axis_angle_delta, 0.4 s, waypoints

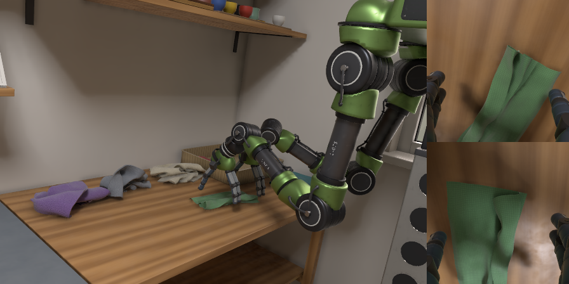R 488 29 58, -1 0 -100, -100 2 1, 126, tips 0 -75 145, 12 74 147, -12 74 147. L 491 176 58, 0 0 -100, 99 15 0, 126, tips 0 75 146, 12 -74 147, -12 -74 147. Base. Camera -283 1156 533, 63 -74 -23, -74 -66 13

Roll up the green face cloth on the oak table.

right position: -0.2 0.0 -0.2; rotation: -0.05 0.11 -0.99 0.5; gripper: 12.1; thumb: 0.0 0.5 0.0; index: 0.0 -0.5 0.0; middle: 0.0 -0.5 0.0
left position: 0.1 0.0 -0.2; gripper: 12.1; thumb: 0.0 -0.5 0.0; index: 0.0 0.4 0.0; middle: 0.0 0.5 0.0
base: 0.0 0.0 0.0
